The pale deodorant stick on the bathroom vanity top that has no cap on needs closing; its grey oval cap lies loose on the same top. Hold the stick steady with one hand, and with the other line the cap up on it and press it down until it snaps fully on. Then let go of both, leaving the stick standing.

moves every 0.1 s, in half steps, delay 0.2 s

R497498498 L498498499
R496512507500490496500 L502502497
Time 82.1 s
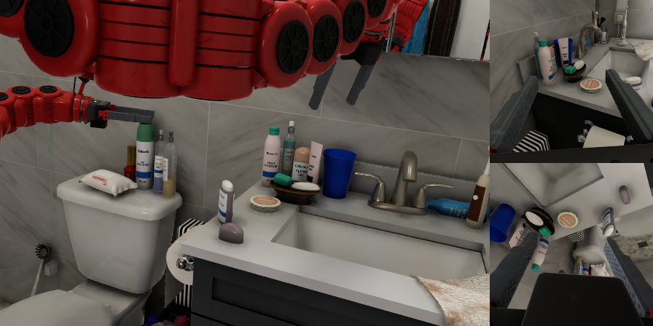C517 R545531457485590541414508450080e530488391 L448556518599507512513496401080e367561462

R496534521502478489500e496520526 L510506492499502502500
R495554535503464483500e493530538 L517514487500502504500
R492568542504456479500e487540546 L527518484500504504500
R490572546505452477500e481548549 L532524480498504506500
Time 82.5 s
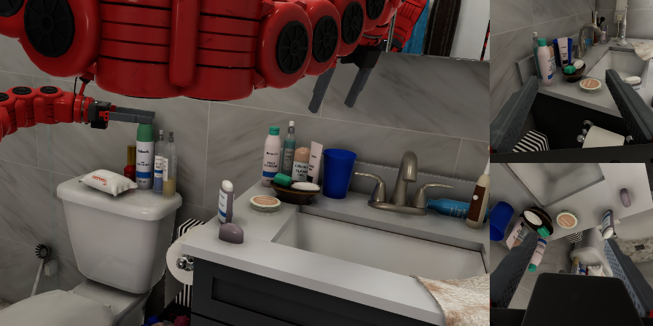C517 R545535459485590540418512443080e530490393 L449557517599508512512496401080e368562462

R487574544505452477500e475560555 L536524477498504506500
R484572540504452474500e464566557 L536526473499504509500
R484574537504452474500e456574562 L537526471499506509500
R480574535505454473500e446576563 L537526471499506509500
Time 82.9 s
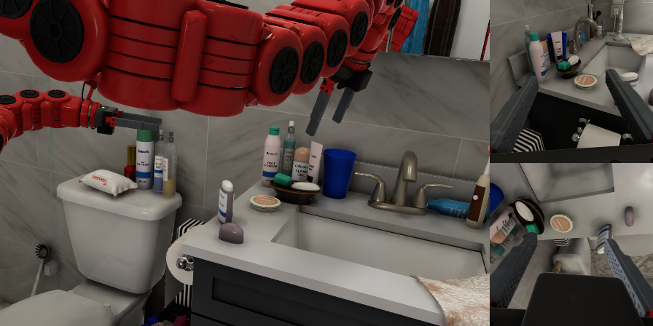C517 R544546466486591539437522425080e526498401 L455561514599511510510495401080e371563461

R477576533505454473500e440576561 L538526470499506509500
R477574528505454473500e434574560 L536526469501506510500
R473572523505454473500e429570559 L536526466501506510500
R469570519504454472500e420566559 L534526465501506510500
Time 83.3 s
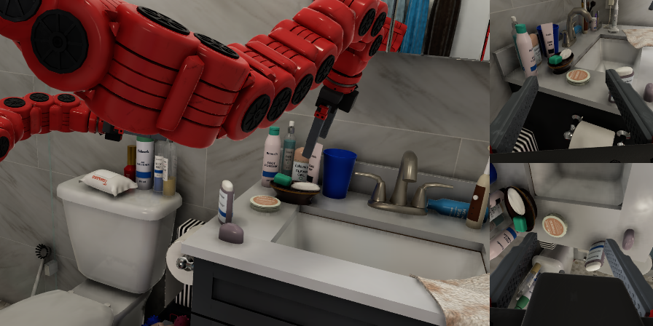C517 R541556471488592538458530415080e520506408 L460565510599516507508495400080e374563460

R465564514504454472500e414562557 L535528463499506509500
R458562507502454471500e409558558 L532528464499506509500
R455558500502454471500e404562558 L533530462502506508500
R446556492501454472500e401560551 L531530463502506508500
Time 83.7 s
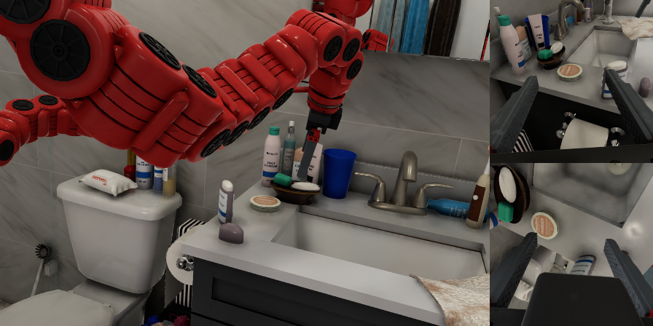C517 R537567475492592539485537408080e509517416 L465569506598521504505496400080e377564458

R443552485499454471500 L532530461502506508500
R437548479499452471500 L531530463501506510500
R438544475499452471500 L531528463502508508500
R437540469499452471500 L530530464502506508500
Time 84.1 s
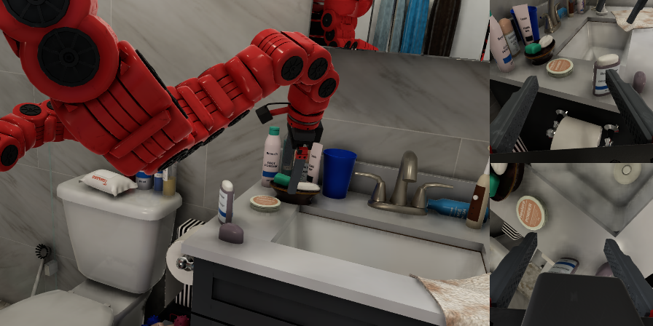C517 R530575474496592538512539409080e494526424 L471574500597525501502497400080e381565456

R438536468497454472500 L531530465502506508500
R436534467497454472500e406530502 L531532465502506508500
R437530465495454471500e408526499 L531532465502506508500
R440526464497452472500e409524490 L529532466503506507500
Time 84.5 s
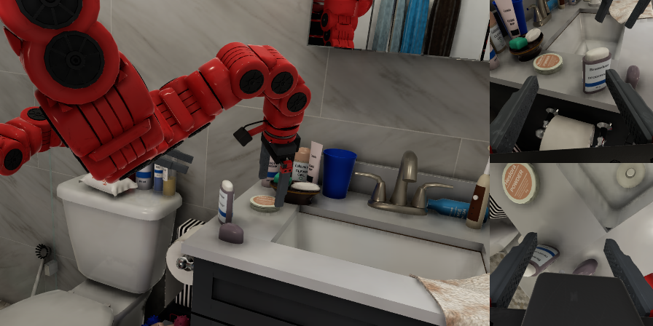C517 R519583469501593537543533416080e475533427 L476580494595530498498497400080e385567454

R438526463495452471500e409516490 L529534466503506507500
R443524464495452471500e414516486 L528534468503504507500
R444522465495452471500e419518482 L526532469503504507500
R450520466494454472500e426518479 L525530471503504507500
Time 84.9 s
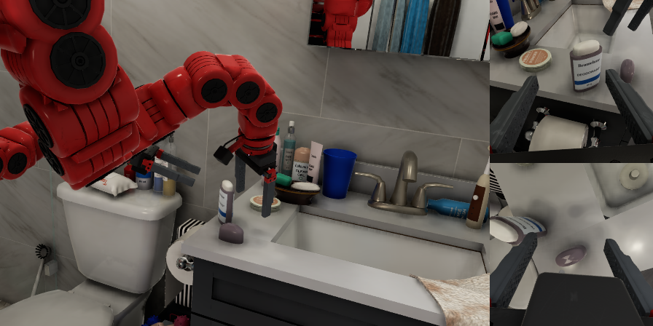C517 R511587464505593537564525427080e464536425 L480584490594533495495498400080e387567452

R456518468494454472500e433522474 L522528473503504507500
R465512473495456471500e438514478 L519524477
R470510476495454471500e443506478 L515520481502502504500
R477508481494462475500e456504484 L511514486
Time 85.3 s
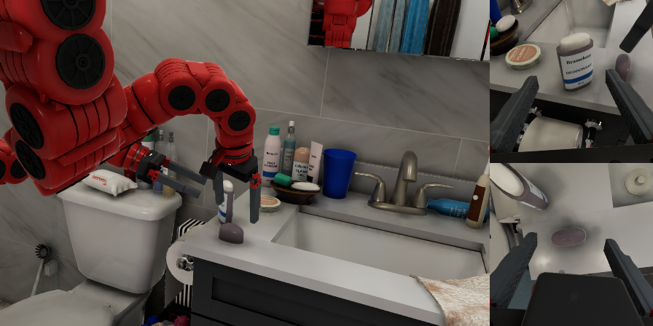C517 R503591459511593536584511447080e450539421 L484590486593536494493500400080e391569450

hold
L503502495
hold
hold
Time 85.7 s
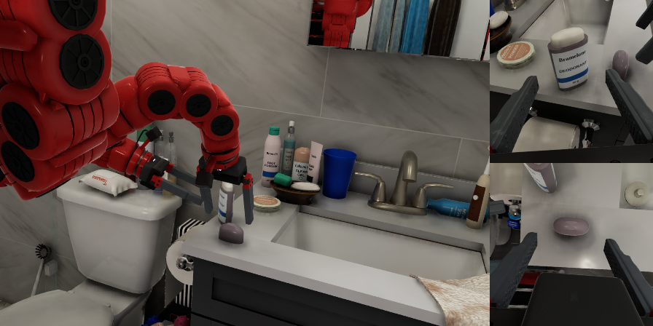C517 R500592456515592536592500462080e444540419 L486592484593537493493500400080e392569449

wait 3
R499496497
L498496496
R498496496
hold
hold
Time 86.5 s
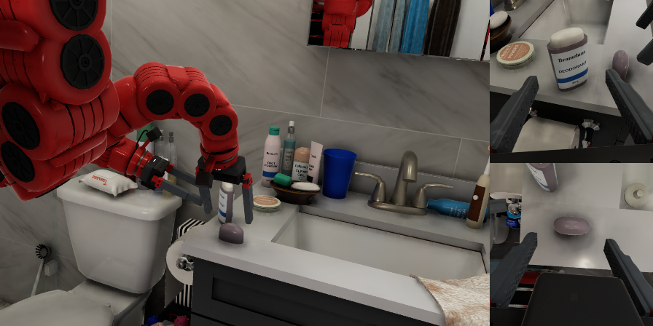C517 R500592456515592536592500462080e444540419 L486592484593537493493500400080e392569449

hold
R500500500 L503498499
R503514507 L520506498
R506532513e512524496 L543514496
R508552521500498500500e517540492 L564522496
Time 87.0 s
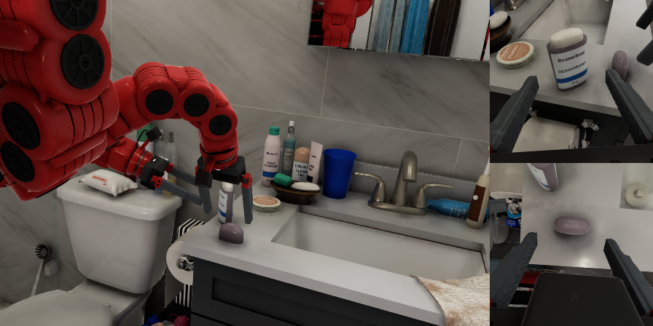C517 R500592457515592536592500462080e444540419 L486592484593537493493500400080e393569449

R510564525500498500490e518544490 L577526494
R508562524e519548488 L574528492
R506552520e519546488 L562524492
R502534511 L539516494501498503500
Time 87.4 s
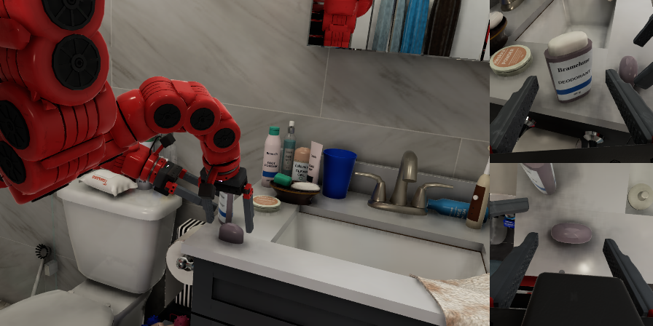C517 R502601460515592535593499463070e446546418 L497596483593537493492500400080e401568450

hold
hold
R499498497503500499460 L500500496500500500460
R499498497502500501460 L499500497500500500460
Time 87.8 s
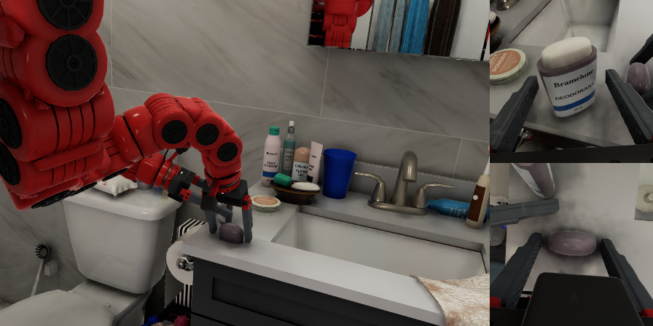C517 R502605462514592535593500463070e448550417 L502598483592538494493500400080e405567450

R499498497500500500460 L499498497500500500460
R500498500500500500460 L499498497500500500460
R500498500500500500490 L499498497500500500460
R498498499500500500490 L499498497500500500490
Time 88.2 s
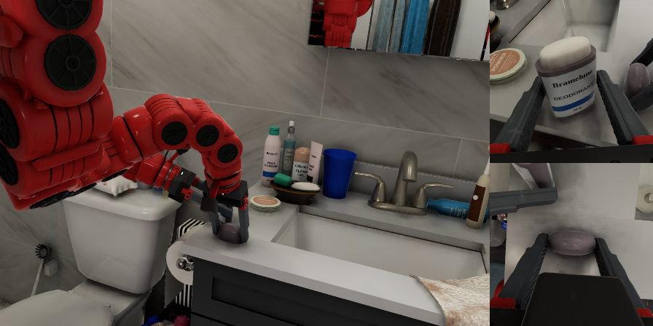C517 R502605462514592536593500463054e448550416 L502598483592538494493500400053e405567450

R499498497500500500490 L498498499500500500490
L498498499500500500490
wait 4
R499476502500504500500
R498454503500510500500
R500430504500524500500
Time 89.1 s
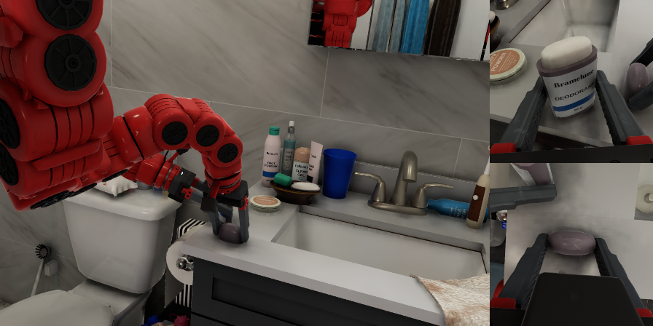C517 R502605462514592536593500463054e448550416 L502598483593537493493500400053e405567450

R500422504500536500500e476450530
R500418504500544500500e469440535
R501416506500548500500e468432539
R499416509498550499500
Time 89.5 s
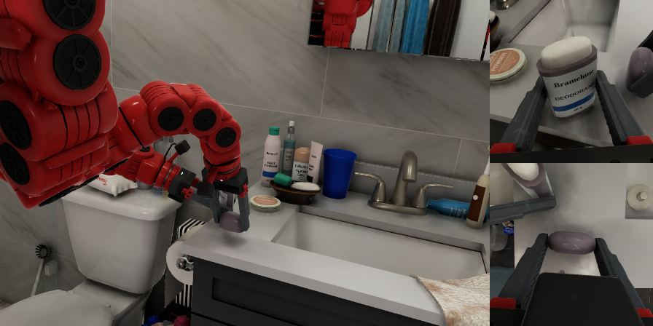C517 R502596462518592534588500452054e445544420 L502598483593537493493500400053e405567450

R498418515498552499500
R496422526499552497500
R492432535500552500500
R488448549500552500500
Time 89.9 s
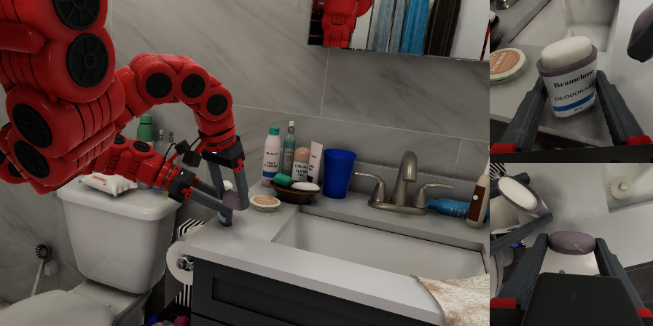C517 R502583464527592527572500431054e441535426 L502598483593537493493500400053e405567450

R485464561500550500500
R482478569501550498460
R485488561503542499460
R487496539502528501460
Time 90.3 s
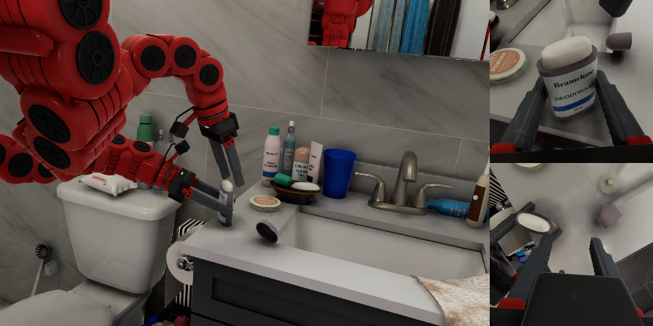C517 R501576472533592518551499414044e441531433 L502598483593537493493500400053e405567450

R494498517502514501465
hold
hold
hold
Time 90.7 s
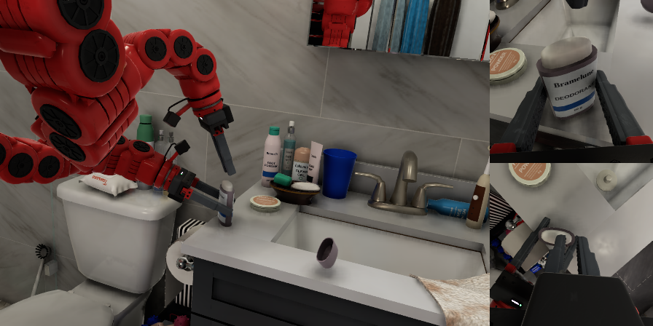C517 R499575479536592513537499407000e443530436 L502598483593537493493500400053e405567450

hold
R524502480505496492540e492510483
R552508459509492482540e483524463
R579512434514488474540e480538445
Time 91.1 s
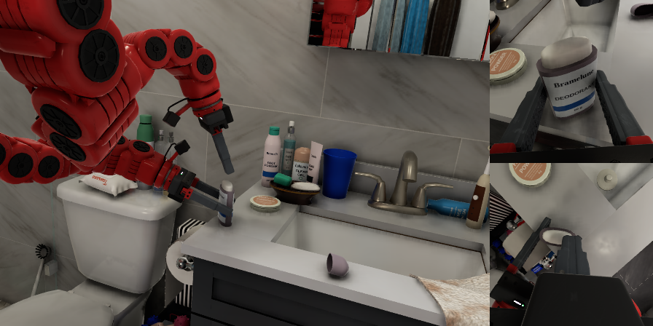C517 R499575479536592514537499407000e443531436 L502598483592537493493500400053e405567450

R597516422517484466540
R605518413517484461500
R608518407517482459500e497566418
R606520404517484459500
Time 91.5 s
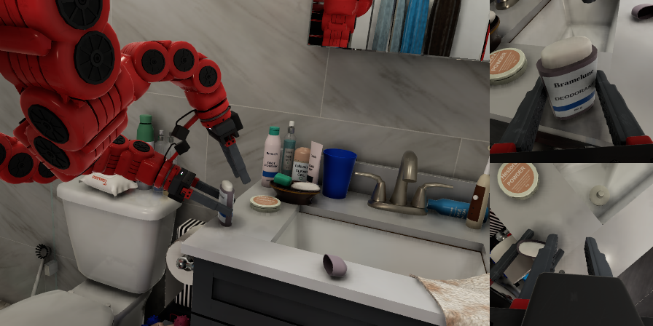C517 R510577471546586523543502410046e440537427 L502598483593537493493500400053e405568450

R605522398517484459500e511576408
R598524397518484460500e517580402
R595524394520484458500
R590524391520484458500e528600381
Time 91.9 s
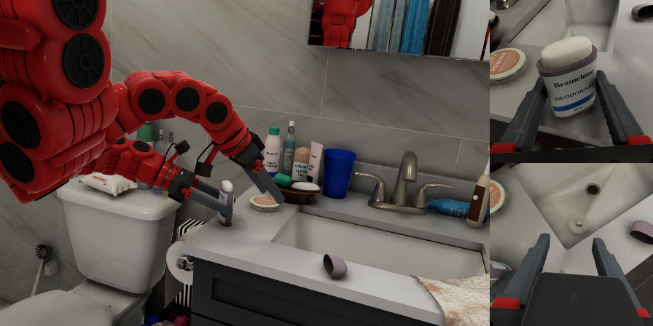C517 R526581457559573536552500414050e441547414 L502598483592537493493500400053e405567450

R581528390520484458500e532610371
R571532391518484460500
R558536393518484460500
R543538402517484466500
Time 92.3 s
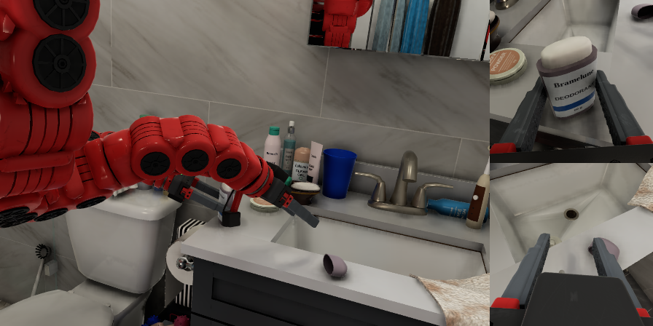C517 R540585441569555548559497419050e447563396 L502598483592538493493500400053e405567450

R531534413515486472500
R519526436
R508518460507496493500
hold
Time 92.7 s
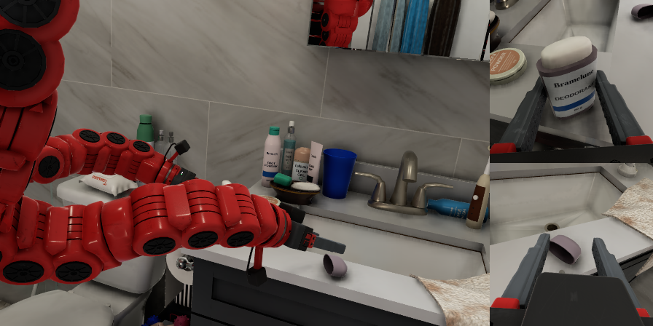C517 R548591427573537558564491424050e451577375 L502598483592537493493500400053e405567450

hold
hold
hold
R502498504494504513530
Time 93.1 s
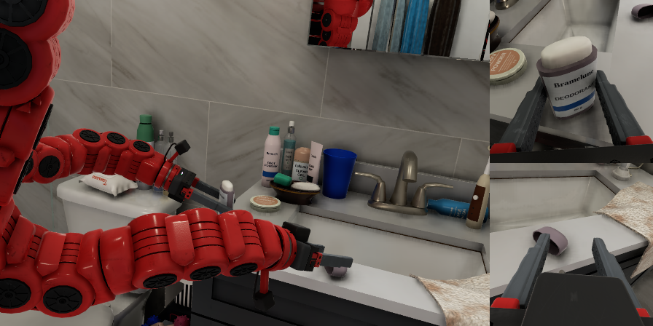C517 R549592423573534559565492424050e451578371 L502598483592537493493500400053e405567450

R506498509490510527500
R510500511485516538500
R511502509484518544500
R509504508482518548500
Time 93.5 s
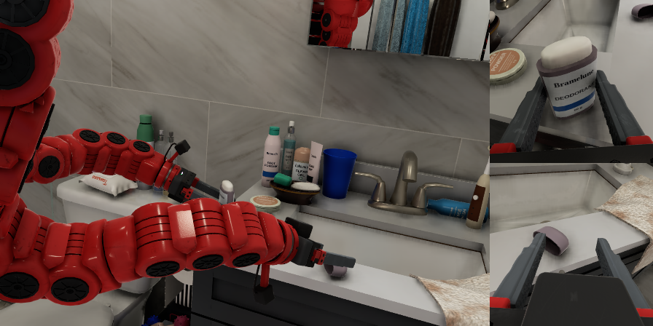C517 R550592425571543555563495422074e453574380 L502598483592538493493500400053e405567450

R508504510482518548500
R508502510482520548500
R506502509482520548500
R506500509482520548500
